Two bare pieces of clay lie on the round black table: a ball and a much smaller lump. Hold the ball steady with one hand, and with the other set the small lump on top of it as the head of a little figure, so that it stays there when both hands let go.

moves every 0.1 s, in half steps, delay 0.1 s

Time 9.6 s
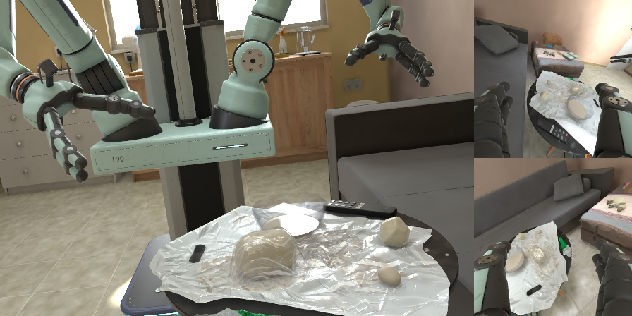C513 R442530454580549466447532422152t500408677i515590678m485590678e380431539 L592521535469540413407469519152t500592677i515409678m485409678e563421590

hold
R510504500t500504500i500497500m500497500 L500506497t500496500i500504500m500504500
R528514499500502503500t500507500i500493500m500493500 L498518493t500493500i500508500m500508500
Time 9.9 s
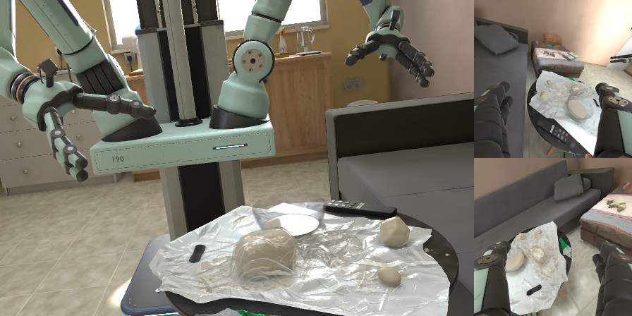C513 R442530454580549466447532422152t500409677i515590678m485590678e380431538 L592522535469540413407469519152t500591677i515410678m485410678e563421590

R554524499499502507500t500510500i500490500m500490500 L494532488500502497500t500490500i500510500m500510500
R576534501500502510500t500510500i500490500m500490500 L494544485499502494500t500490500i500510500m500510500
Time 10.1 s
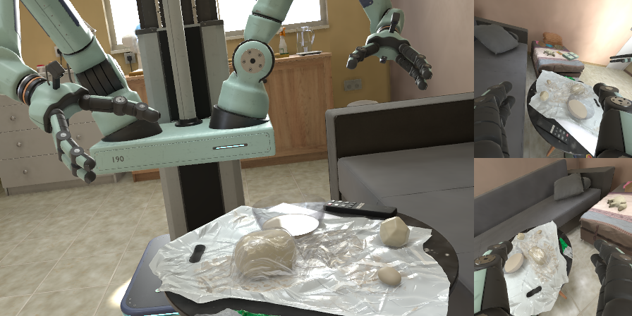C513 R448532454579551465445531422145t500415677i515583679m485583679e382431537 L591525533469540414407469519145t500585677i515417678m485417678e565422590

R588540501500504513500t500509500i500490500m500490500 L492556481499502494500t500491500i500510500m500510500
R596540501499506514500t500507500i500490500m500490500 L491566475498502493500t500493500i500510500m500510500
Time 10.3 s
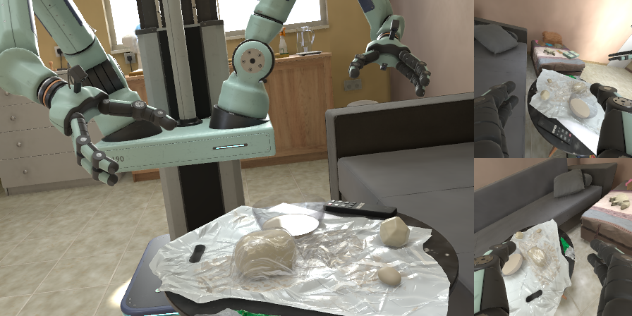C513 R457537454576554464443529423132t500422677i515577679m485577679e388432535 L591531531469540414406472520132t500579677i515424678m485424678e570425589

R602538503498506516500t500506499i500490499m500490499 L491572473499502492500t500494500i500511500m500511500
R602540503499506517500t500506499i500490499m500490499 L490572474499502492500t500494500i500511500m500511500
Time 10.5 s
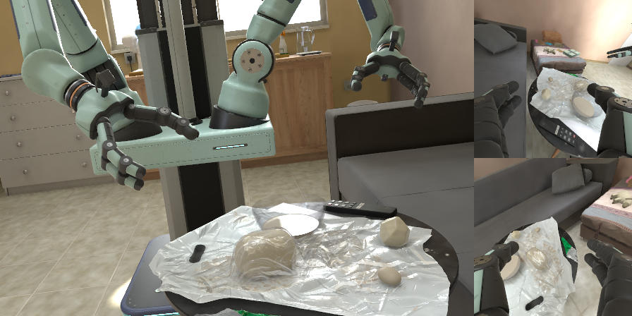C513 R467541454572558463440525424122t500426677i515570678m485570678e395432533 L590538528470540413406474521122t500575677i515430678m485430678e576429587

R600538505499506517500t500506500i500489500m500489500 L488570473499502492500t500493500i500511500m500511500
R602536506498506519500t500507500i500489500m500489500 L489570471497504490500t500493500i500504500m500504500
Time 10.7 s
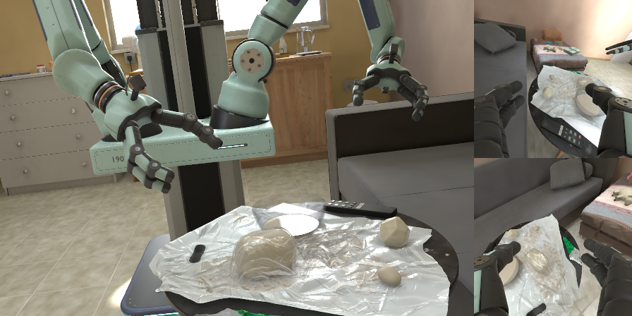C513 R478545455568563461438521425112t500430677i515564678m485564678e403433531 L588546526470540413405477523111t500571677i515437678m485437678e581434585

R603536505498506519500t500508500i500489500m500489500 L488570470499504489500t500492500i500504500m500504500
R603536505498506519500t500509500i500488500m500488500 L488572470500502490500t500492500
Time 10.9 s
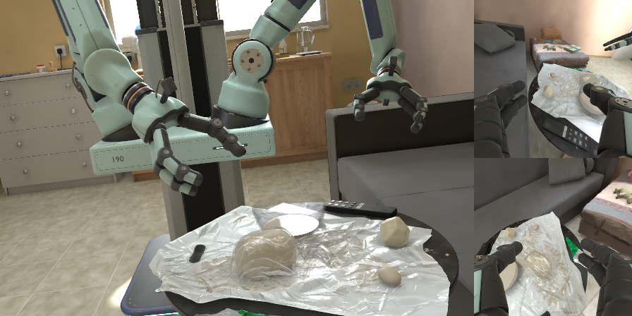C513 R489550455562567460435516426101t500434677i515557678m485557678e414434530 L587554522470540414405481525105t500566677i515439678m485439678e587439583

R602534506498506519500t500509500i500489500m500489500 L486570469500502490500t500495500i500508500m500508500
R602534506498506519500t500509500i500495500m500495500 L488568467497504490500t500503500i500501500m500501500
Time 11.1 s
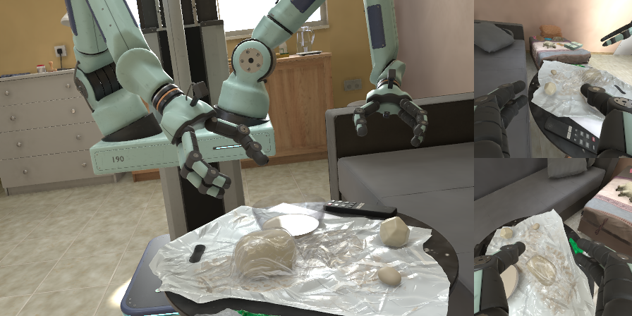C513 R502555456556572458432510427086t500441677i515549678m485549678e427436531 L586563518470541414405486526096t500562677i515443678m485443678e592445580

R603534505498508519500t500509500i500496500m500496500 L489566466497504490500t500501500
R603536502498508519500t500509500 L487568465500502490500t500498500i500501500m500501500
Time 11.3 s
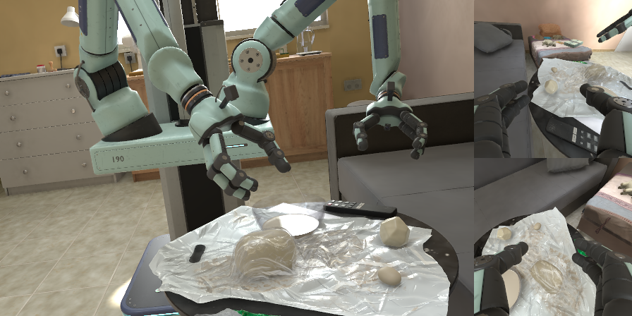C513 R513559457549575457430505429079t500446677i515548678m485548678e438440533 L584570514470541414404489528100t500564677i515442678m485442678e597452578

R603536502498506519500t500499500 L486564463500502490500i500499500m500499500
R601540501498506519500t500507499i500492499m500492499 L485562460497504490500e531558476
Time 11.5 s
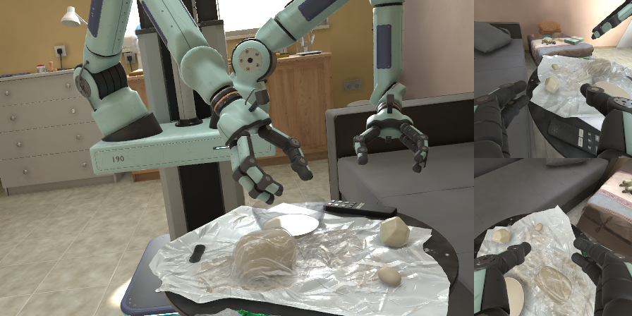C513 R521562457545578456428501430076t500448677i515547678m485547678e447445533 L583576511471541414404492528096t500561677i515442678m485442678e600458574

R600542499498506516500t500502500i500499500m500499500 L486558459499504492500e527556478
R598546498499504514500t500504500i500498500m500498500 L487552462501502493500e520550475
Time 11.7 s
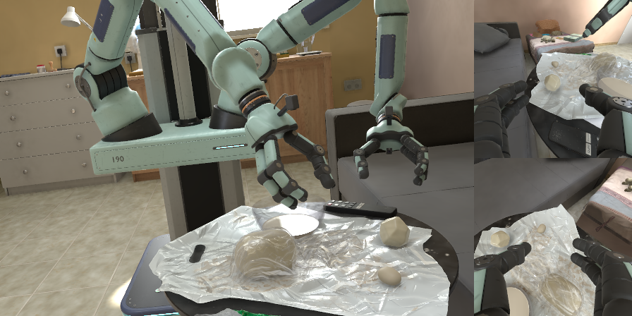C513 R532566457539580454427496432069t500451676i515543678m485543678e454452531 L582582507471541414405495530096t500561677i515442678m485442678e603465572

R587550489499504514500i500503500m500503500 L486544463501500493500e512542471
R574554484497504513500 L487536465499500494500
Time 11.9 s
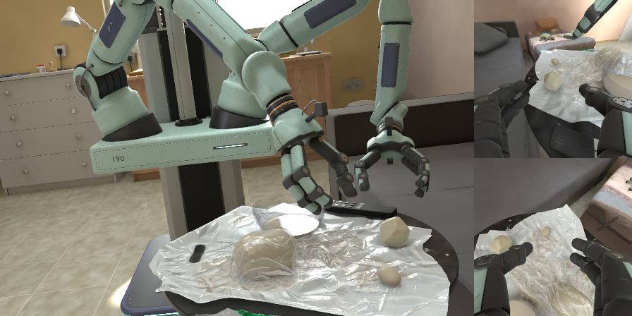C513 R541572456533582454426492433070t500451677i515544678m485544678e460461529 L580587503471542414405497530097t500561677i515442678m485442678e605469569

R559550483498504509500i500502500m500502500 L491528470
R542544482498502506500 L491518475500502497500
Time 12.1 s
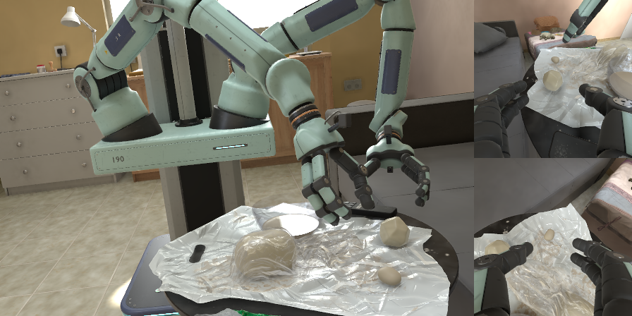C513 R548578454529584453426489434071t500451677i515546678m485546678e465471527 L579590499472542414405498531097t500561677i515441678m485441678e606473567

R523536480 L490512480
R514526486499500502500 L494508485500500497500
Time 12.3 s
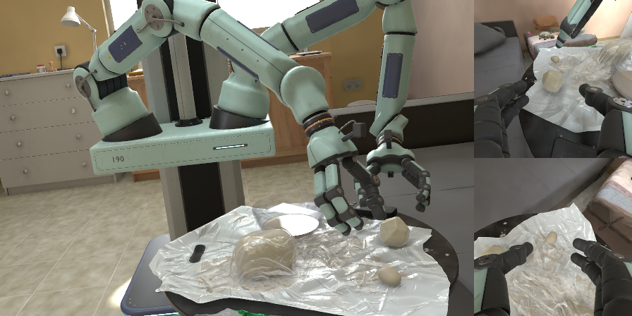C513 R551582452528584453426488434072t500452677i515546678m485546678e468477526 L578592497471542414405499531097t500561677i515441678m485441678e606474565

R506514489 L496504492
R502506497
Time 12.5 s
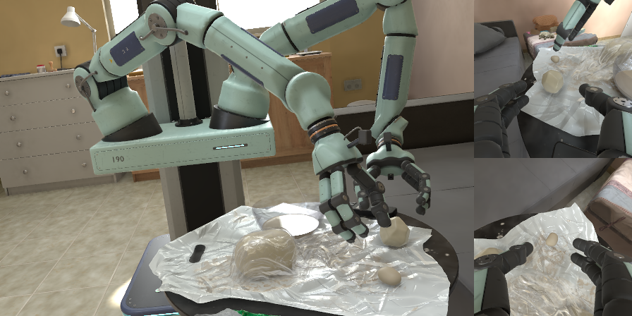C513 R551584451527584453426487434072t500452677i515546678m485546678e468480526 L578592496472542414405500531097t500561677i515441678m485441678e606475564

hold
hold
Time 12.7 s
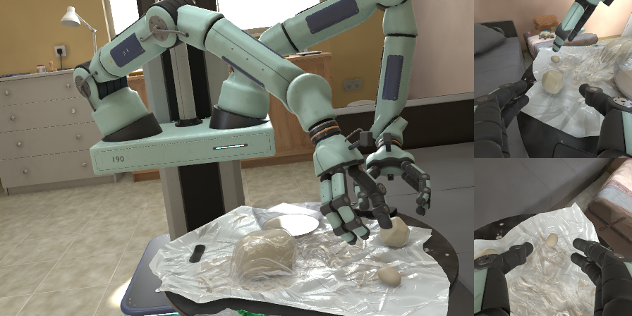C513 R551584451527584453426487434072t500452677i515546678m485546678e468480526 L578592496472542414405500531097t500561677i515441678m485441678e606475564

R500500497 L500500497
R502508494t500504500i500496500m500496500 L497506488t500497500i500503500m500503500
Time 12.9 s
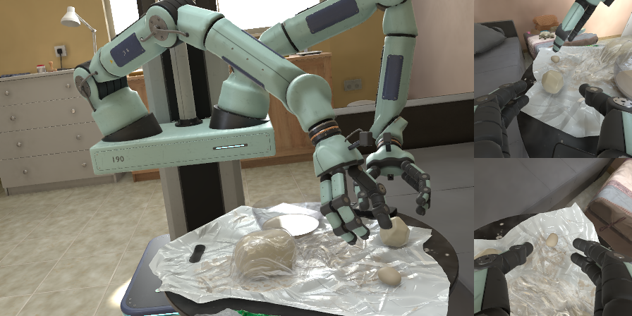C513 R552584451527584453426487434072t500452677i515546678m485546678e468480526 L578592496472542414405500531097t500561677i515441678m485441678e606475564

R506518489499502502500t500507500i500493500m500493500 L493514474t500493500i500507500m500507500
R511528486497504500500t500510500i500490500m500490500 L488522460t500490500i500510500m500510500
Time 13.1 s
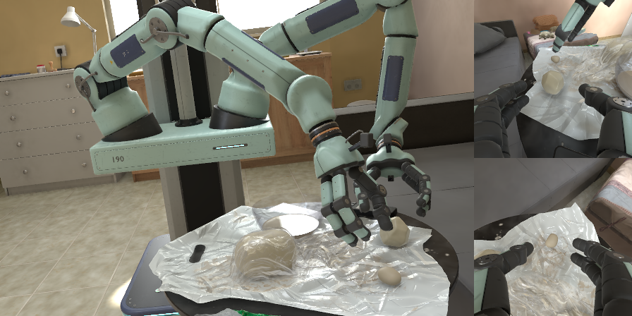C513 R552586450527584452425487435066t500455677i515543678m485543678e469483525 L577594493472542414405500531091t500558677i515444678m485444678e606476562

R514532483497504498500t500501500i500499500m500499500 L484526452t500491500i500511500m500511500
R513538480497504498500t500504499i500497500m500497500 L484524452t500492500i500511500m500511500
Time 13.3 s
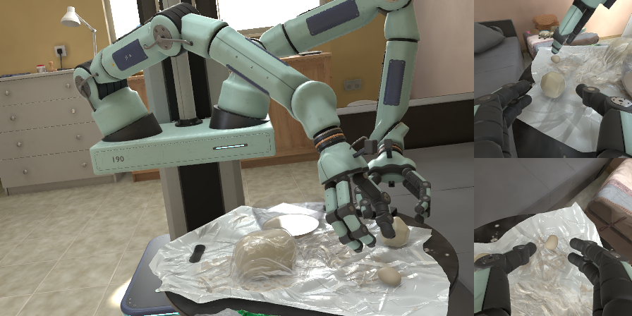C513 R554589448526583451424486436056t500459677i515538678m485538678e471488525 L576597488471542414405500531079t500552677i515450678m485450678e606480559

R512540479497504498500t500502500 L486522459t500492500i500512500m500512500
R512540481t500505500i500495500m500495500 L489516469t500491500i500512500m500512500
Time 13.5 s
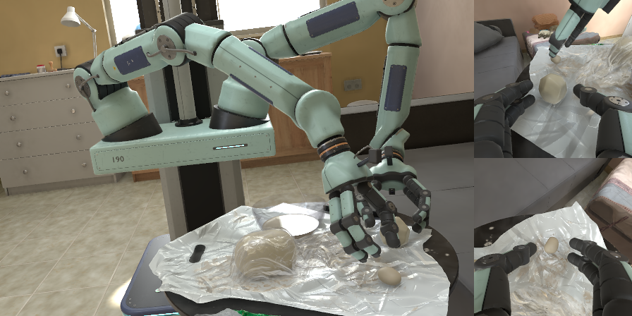C513 R555594446526583450423486437056t500460676i515538678m485538678e472494525 L574599484471542414405500531068t500547677i515457678m485457678e605482555

R511536483497502498500t500500501i500500501m500500501 L490510477t500490500i500505500m500505500
R508532486t500503500i500498500m500498500 L494504488t500494500i500505500m500505500
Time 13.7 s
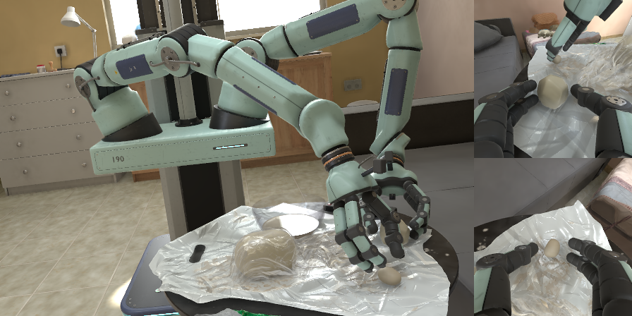C513 R556598444526582449423486438053t500462677i515537678m485537678e473500524 L573600481472542414405500531055t500540677i515463678m485463678e605484553

R506526489t500501500 Lt500494500i500504500m500504500
R503520490t500502500 L500500500t500497499i500503499m500503499
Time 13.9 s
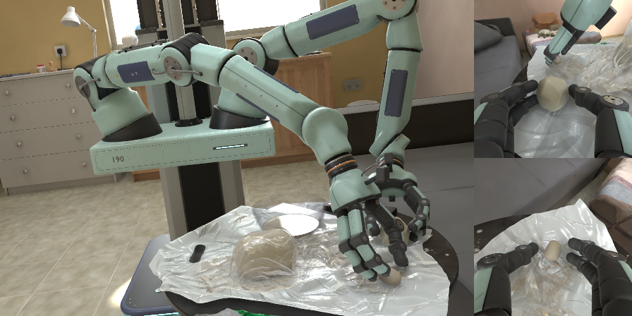C513 R557601443526582449423486438051t500463677i515536678m485536678e474504524 L573601481472542414405500531053t500539677i515464679m485463679e605484553

R502512494t500505499i500496499m500496499 Lt500494498i500505499m500505499
R501506498t500501500i500499500m500499500 Lt500490497i500507498m500508498
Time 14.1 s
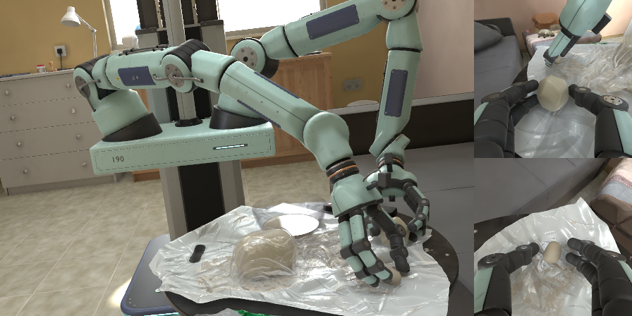C513 R557602442526582449422487438048t500464676i515535678m485535678e474507524 L573601481472542414405500531052t500539677i515465678m485464678e605484553

Rt500503500i500497500m500497500
Rt500499501i500500501m500500501 Li500507499
hold
